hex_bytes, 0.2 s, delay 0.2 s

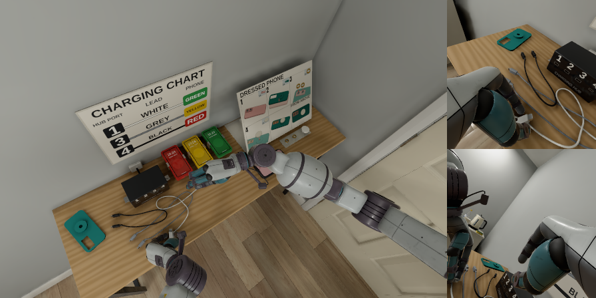R -31 756 296, -70 68 -19, -64 -73 -24, 9, tips 21 37 154, 23 78 155, 9 54 93. L -114 902 154, 16 80 58, 95 -28 11, 9, tips 21 -38 153, 23 -79 155, 9 -54 91. Base. Camera 926, 8 86 51, 100 -9 0

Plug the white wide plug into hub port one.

800800800800800800EC98008008008008008008008008007F380381C8E78178A4EC9800800800800800800800800800800800800
